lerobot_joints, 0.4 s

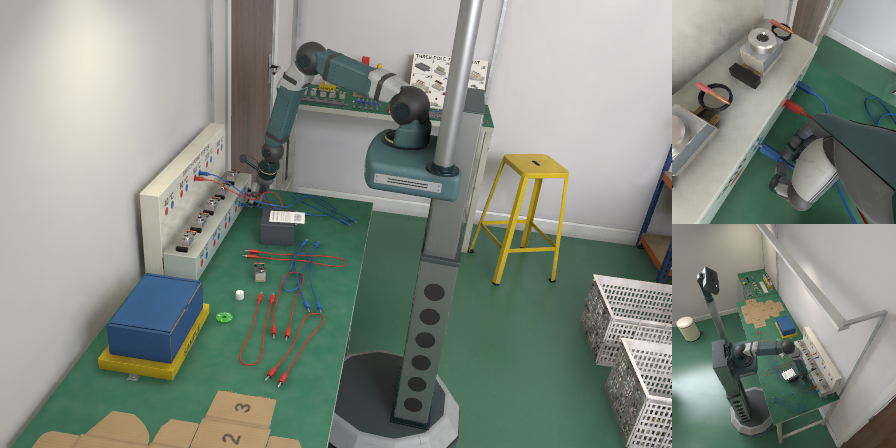R joints 18 71 93 2 76, 571 -132 828, 23 54 -81, 7 -84 -54, 0, tips 17 35 106, 19 53 107, 6 43 74. Torso joints 830. Base. Camera -49 1718 1824, 15 -87 -47, -97 -21 8
{"j1.pos": 18.4, "j2.pos": 71.4, "j3.pos": 93.0, "j4.pos": 1.9, "j5.pos": 76.0, "grip.pos": 0, "thumb_x.pos": 17.4, "thumb_y.pos": 35.0, "thumb_z.pos": 105.9, "index_x.pos": 19.0, "index_y.pos": 53.0, "index_z.pos": 107.4, "middle_x.pos": 6.2, "middle_y.pos": 43.4, "middle_z.pos": 73.9, "t1.pos": 830.3, "forward.pos": 0.0, "left.pos": 0.0, "turn_left.pos": 0.0}

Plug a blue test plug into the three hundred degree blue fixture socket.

{"j1.pos": 17.4, "j2.pos": 72.6, "j3.pos": 88.7, "j4.pos": 4.9, "j5.pos": 76.1, "grip.pos": 0, "thumb_x.pos": 19.2, "thumb_y.pos": 51.6, "thumb_z.pos": 97.1, "index_x.pos": 22.1, "index_y.pos": 38.7, "index_z.pos": 97.6, "middle_x.pos": 6.2, "middle_y.pos": 43.5, "middle_z.pos": 68.6, "t1.pos": 830.3, "forward.pos": -0.2, "left.pos": 0.0, "turn_left.pos": 0.0}
